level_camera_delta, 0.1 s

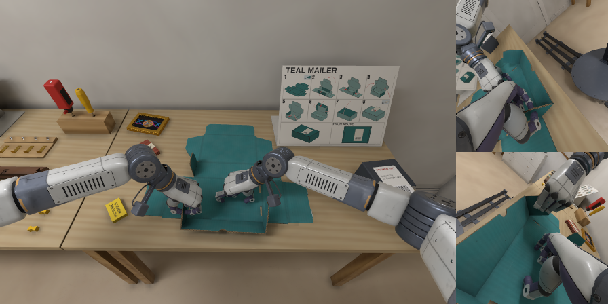R 24 644 365, -3 100 2, -100 -3 3, 39, tips 13 12 113, 13 89 116, 6 44 74, -9 40 66, -21 39 60. L -120 601 305, -15 99 0, -99 -15 3, 0, tips 20 -33 108, 20 -47 105, 6 -47 64, -10 -44 57, -22 -41 51. Base. Head 0 48. Camera 651, 0 74 67, 100 0 0

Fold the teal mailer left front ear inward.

R502514497498499497504t500498500i504503502m499500500r500500500l500500500 L502507522501499499500t500479486i503511492m500501499r500501498l500500500
